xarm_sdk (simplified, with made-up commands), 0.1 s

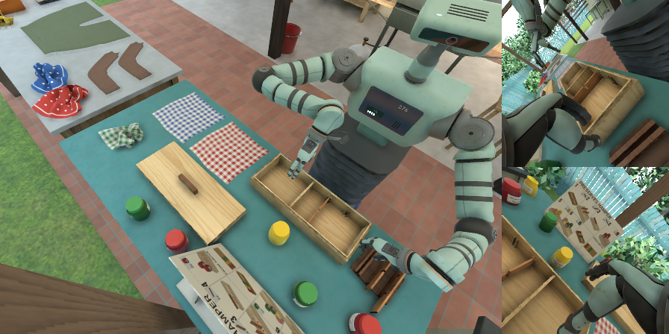R 456 -104 980, 0 0 -100, 100 0 0, 81, tips 13 -10 103, 18 89 104, 3 90 105. L 500 232 896, 0 -3 -100, 10 99 -3, 26, tips 13 -20 104, 18 -59 105, 4 -59 105. Base. Camera 934 40 1646, -44 -33 -83, -68 73 7
right.set_servo_cartesian([455.6, -104.3, 979.7, -179.9, 0.1, 90.0])
right.set_gripper_position(850)
right.move_thumb(12.6, -10.3, 103.3)
right.move_index(17.8, 89.0, 104.3)
right.move_middle(3.4, 89.6, 105.3)
left.set_servo_cartesian([500.1, 232.0, 895.6, -178.5, -0.1, 174.3])
left.set_gripper_position(278)
left.move_thumb(12.5, -19.7, 104.1)
left.move_index(17.5, -58.8, 105.2)
left.move_middle(3.8, -58.6, 105.0)
base.move(0.0, 0.0, 0.0)

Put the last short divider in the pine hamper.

right.set_servo_cartesian([455.6, -104.2, 979.6, -179.9, 0.1, 90.0])
left.set_servo_cartesian([504.4, 271.8, 889.9, -179.6, -0.4, 173.8])
left.move_index(17.4, -59.1, 105.3)
